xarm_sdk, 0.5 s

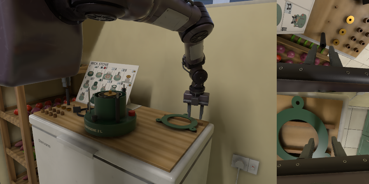R 668 -312 70, 16 1 -99, 5 -100 0, 43. L 600 469 148, 0 0 -100, -98 -22 0, 29. Base. Camera -220 -451 407, 86 44 -25, 46 -89 2
right.set_servo_cartesian([668.0, -311.8, 69.6, 179.9, -9.3, 2.7])
right.set_gripper_position(331)
left.set_servo_cartesian([599.5, 468.7, 147.6, -179.7, 0.2, -77.2])
left.set_gripper_position(226)
base.move(0.0, 0.0, 0.0)

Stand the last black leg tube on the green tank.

right.set_servo_cartesian([668.1, -312.0, 69.5, 179.9, -9.3, 2.7])
left.set_servo_cartesian([599.8, 465.7, 112.7, -180.0, -0.3, -77.2])
base.move(-0.1, 0.1, 0.0)
